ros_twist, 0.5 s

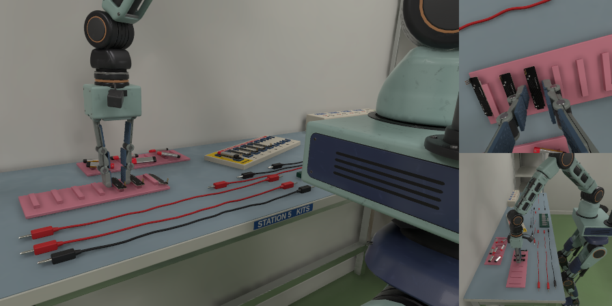R 494 272 37, -1 1 -100, 0 100 1, 25. Base. Camera -188 500 284, 77 -58 -27, -60 -80 4

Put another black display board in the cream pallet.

twist: {linear: {x: 0.000, y: 0.000, z: 0.002}, angular: {x: 0.00, y: 0.00, z: 0.00}}
gripper: {position: 0.012}
cmd_vel: {linear: {x: 0.000, y: 0.000}, angular: {z: 0.000}}
